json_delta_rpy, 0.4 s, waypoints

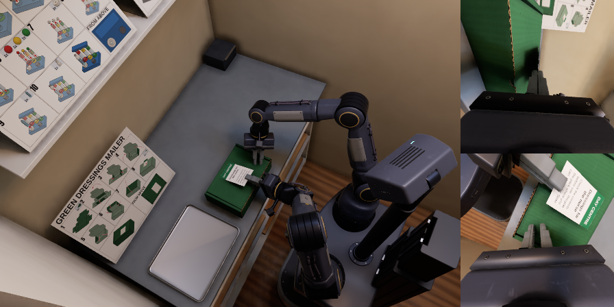R 460 -88 87, -14 37 -92, 84 54 9, 12. L 449 0 106, 96 -2 -26, 26 1 97, 0. Base. Camera 101 475 1364, 32 -37 -87, -85 -52 -9

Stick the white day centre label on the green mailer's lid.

{"right": {"position": {"x": -0.1, "y": 0.4, "z": -8.2}, "rotation": {"roll": -0.2, "pitch": -0.1, "yaw": 0.0}, "grip": 0.10}, "left": {"position": {"x": -4.5, "y": -0.1, "z": -14.7}, "rotation": {"roll": 0.0, "pitch": 0.1, "yaw": 0.0}, "grip": 0.12}}
